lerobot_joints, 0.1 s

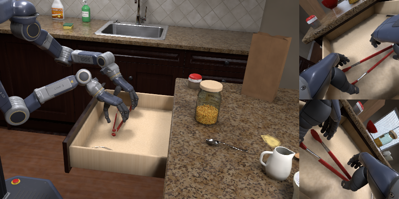R joints -57 33 21 76 -43 -69 26, 535 72 45, 20 -18 -96, 98 13 18, 56, tips 15 11 124, 21 82 126, 4 82 125, -13 83 122, -28 85 110. L joints 62 51 -83 93 47 -60 25, 536 219 44, -4 -20 -98, -100 9 2, 88, tips 15 4 124, 21 -98 126, 4 -98 125, -13 -98 121, -27 -95 107. Torso joints 526. Camera 782 -1088 723, -8 90 -44, 99 12 6
{"right_j1.pos": -57.4, "right_j2.pos": 32.5, "right_j3.pos": 21.2, "right_j4.pos": 76.4, "right_j5.pos": -43.2, "right_j6.pos": -69.5, "right_j7.pos": 26.4, "right_grip.pos": 58, "right_thumb_x.pos": 15.1, "right_thumb_y.pos": 11.4, "right_thumb_z.pos": 124.5, "right_index_x.pos": 20.8, "right_index_y.pos": 81.8, "right_index_z.pos": 125.6, "right_middle_x.pos": 3.7, "right_middle_y.pos": 82.1, "right_middle_z.pos": 125.3, "right_ring_x.pos": -12.6, "right_ring_y.pos": 82.6, "right_ring_z.pos": 121.8, "right_little_x.pos": -27.7, "right_little_y.pos": 84.7, "right_little_z.pos": 109.6, "left_j1.pos": 62.4, "left_j2.pos": 50.8, "left_j3.pos": -82.5, "left_j4.pos": 93.0, "left_j5.pos": 47.4, "left_j6.pos": -60.4, "left_j7.pos": 24.9, "left_grip.pos": 91, "left_thumb_x.pos": 14.6, "left_thumb_y.pos": 4.3, "left_thumb_z.pos": 124.3, "left_index_x.pos": 21.1, "left_index_y.pos": -98.2, "left_index_z.pos": 125.5, "left_middle_x.pos": 3.6, "left_middle_y.pos": -98.2, "left_middle_z.pos": 125.1, "left_ring_x.pos": -12.9, "left_ring_y.pos": -98.3, "left_ring_z.pos": 121.4, "left_little_x.pos": -26.9, "left_little_y.pos": -95.0, "left_little_z.pos": 106.9, "t1.pos": 525.8}

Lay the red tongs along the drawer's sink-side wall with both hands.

{"right_j1.pos": -57.1, "right_j2.pos": 31.2, "right_j3.pos": 21.1, "right_j4.pos": 74.8, "right_j5.pos": -43.4, "right_j6.pos": -67.1, "right_j7.pos": 28.4, "right_grip.pos": 58, "right_thumb_x.pos": 15.2, "right_thumb_y.pos": 11.1, "right_thumb_z.pos": 124.4, "right_index_x.pos": 20.8, "right_index_y.pos": 82.0, "right_index_z.pos": 125.6, "right_middle_x.pos": 3.7, "right_middle_y.pos": 82.1, "right_middle_z.pos": 125.2, "right_ring_x.pos": -12.6, "right_ring_y.pos": 82.8, "right_ring_z.pos": 121.9, "right_little_x.pos": -27.7, "right_little_y.pos": 84.8, "right_little_z.pos": 109.6, "left_j1.pos": 62.9, "left_j2.pos": 48.8, "left_j3.pos": -83.8, "left_j4.pos": 91.6, "left_j5.pos": 45.8, "left_j6.pos": -58.3, "left_j7.pos": 23.9, "left_grip.pos": 91, "left_thumb_x.pos": 14.7, "left_thumb_y.pos": 4.2, "left_thumb_z.pos": 124.4, "left_index_x.pos": 21.1, "left_index_y.pos": -98.3, "left_index_z.pos": 125.5, "left_middle_x.pos": 3.6, "left_middle_y.pos": -98.3, "left_middle_z.pos": 125.1, "left_ring_x.pos": -12.8, "left_ring_y.pos": -98.4, "left_ring_z.pos": 121.3, "left_little_x.pos": -27.7, "left_little_y.pos": -98.5, "left_little_z.pos": 104.8, "t1.pos": 525.8}
